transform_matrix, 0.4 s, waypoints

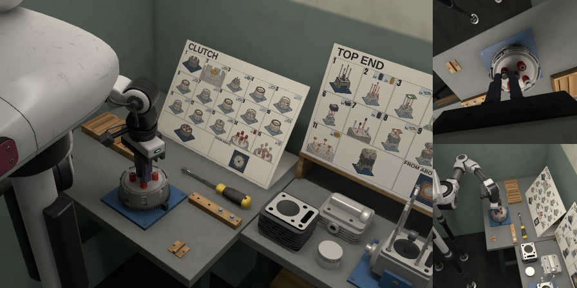R 525 -22 908, -1 1 -100, 35 94 0, 16. Base. Camera -182 -522 1643, 74 33 -59, 45 -89 6
matrix: -0.936 0.352 -0.005 0.525 0.352 0.936 0.006 -0.022 0.007 0.004 -1.000 0.908; gripper: 0.016
base: 0.000 0.000 0.000

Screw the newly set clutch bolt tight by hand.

matrix: -0.817 -0.577 -0.006 0.525 -0.577 0.817 0.007 -0.022 0.001 0.009 -1.000 0.909
